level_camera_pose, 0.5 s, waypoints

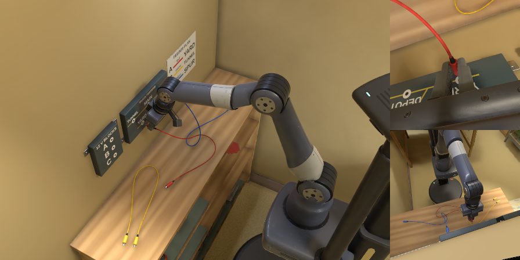R -155 1021 991, -34 92 17, -48 -2 -88, 12. Base. Camera 1235, 0 73 69, 100 0 0
R461755498466592517452498412012 B500500500

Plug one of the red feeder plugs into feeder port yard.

R459755499466592517452498412000
